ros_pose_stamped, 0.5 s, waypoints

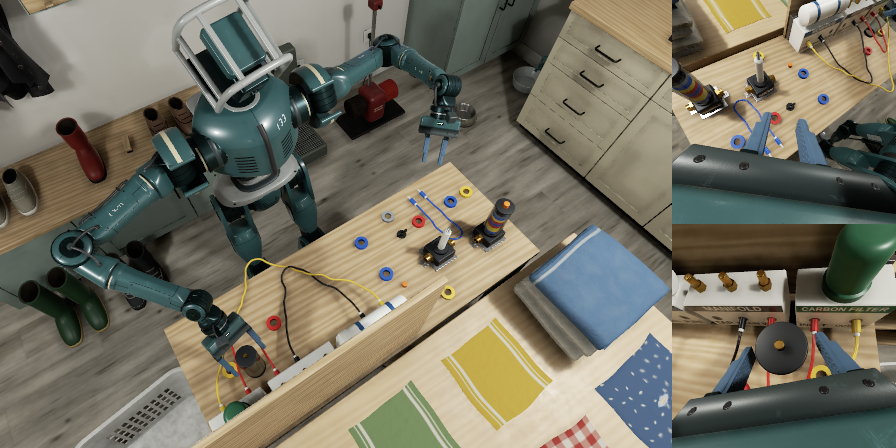R 517 -323 120, 64 15 -76, 24 -97 1, 84. L 366 415 265, 44 -47 -77, -72 -69 1, 35. Base. Camera 862 -261 1264, -42 27 -87, 57 82 -1
right_pose: {position: {x: 0.5169, y: -0.3228, z: 0.1197}, orientation: {x: -0.930, y: -0.114, z: -0.347, w: 0.039}}
right_gripper: {position: 0.0843}
left_pose: {position: {x: 0.3661, y: 0.4145, z: 0.2648}, orientation: {x: 0.865, y: -0.367, z: 0.313, w: 0.136}}
left_gripper: {position: 0.0349}
base: {forward: 0.0000, left: 0.0000, turn_left: 0.000}

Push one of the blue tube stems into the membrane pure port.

right_pose: {position: {x: 0.4788, y: -0.3324, z: 0.1896}, orientation: {x: -0.930, y: -0.115, z: -0.346, w: 0.039}}
left_pose: {position: {x: 0.3657, y: 0.4147, z: 0.2646}, orientation: {x: 0.865, y: -0.367, z: 0.313, w: 0.136}}
base: {forward: 0.0001, left: 0.0000, turn_left: 0.000}
